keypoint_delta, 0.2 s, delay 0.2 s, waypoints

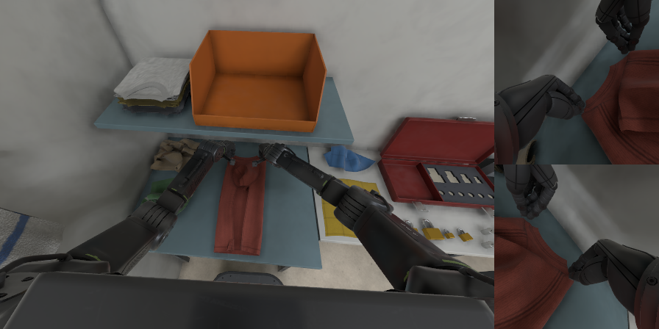R 68 650 498, -3 99 12, -21 -13 97, 0, tips 12 35 104, 18 43 106, 3 42 105, -10 42 102, -23 44 92. L -74 651 511, 4 99 12, -37 13 -92, 0, tips 12 -38 104, 18 -45 106, 3 -43 105, -11 -42 102, -23 -44 92. Base. Head 3 54. Camera 1472, 0 82 58, 100 0 0

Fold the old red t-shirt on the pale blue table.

R497499505503501479501503493t500492500i501509501m500508499r500508500l500507500 L503499501491501479497503493t500511501i500493500m500492499r500490500l499490500 B500500500 E499500
